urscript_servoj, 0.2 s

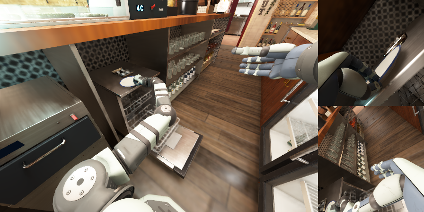R joints 147 30 90 101 55 -8 68, 462 46 1057, 23 95 -18, 86 -29 -42, 81, tips 13 -10 103, 18 89 104, 3 90 105, -11 90 102. L joints 89 -8 -93 59 -19 -39 104, 585 595 743, 0 65 -76, 2 -76 -65, 0, tips 12 -29 103, 16 -39 103, 5 -43 104, -9 -34 49. Torso joints 401. Camera 121 49 1141, 60 44 -67, 59 -81 0
servoj([2.5617, 0.5231, 1.5712, 1.7690, 0.9534, -0.1394, 1.1951]) # right
rq_move(0) # right
set_thumb([0.013, -0.010, 0.103]) # right
set_index([0.018, 0.089, 0.104]) # right
set_middle([0.003, 0.090, 0.105]) # right
set_ring([-0.011, 0.090, 0.102]) # right
servoj([1.5571, -0.1411, -1.6176, 1.0232, -0.3363, -0.6748, 1.8079]) # left
rq_move(255) # left
set_thumb([0.012, -0.029, 0.103]) # left
set_index([0.016, -0.039, 0.103]) # left
set_middle([0.005, -0.043, 0.104]) # left
set_ring([-0.009, -0.034, 0.049]) # left
set_torso([0.401])

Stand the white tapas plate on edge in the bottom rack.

servoj([1.5783, -0.1392, -1.6172, 1.0237, -0.3462, -0.6766, 1.7959]) # left
set_thumb([0.016, -0.055, 0.091]) # left
set_index([0.016, -0.030, 0.098]) # left
set_middle([0.004, -0.027, 0.095]) # left
set_ring([-0.009, -0.035, 0.048]) # left
